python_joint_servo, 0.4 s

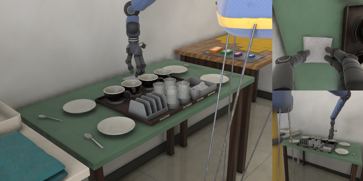R joints 66 66 -104 75 -53 -1 -42, 650 -711 44, 0 0 -100, -79 62 0, 44, tips 0 -34 177, 15 33 178, -15 33 178. Torso joints 926. Base. Camera 144 954 618, 27 -89 -37, -96 -27 -5
arm.servo_j([1.148, 1.149, -1.807, 1.306, -0.925, -0.015, -0.731])
arm.gripper.move(0.044)
arm.move_thumb(0.000, -0.034, 0.177)
arm.move_index(0.015, 0.033, 0.178)
arm.move_middle(-0.015, 0.033, 0.178)
torso.move(0.926)
base.move(0.000, 0.000, 0.000)

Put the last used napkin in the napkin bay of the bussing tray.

arm.servo_j([1.147, 1.140, -1.810, 1.300, -0.922, -0.023, -0.740])
arm.gripper.move(0.045)
arm.move_middle(-0.015, 0.034, 0.178)
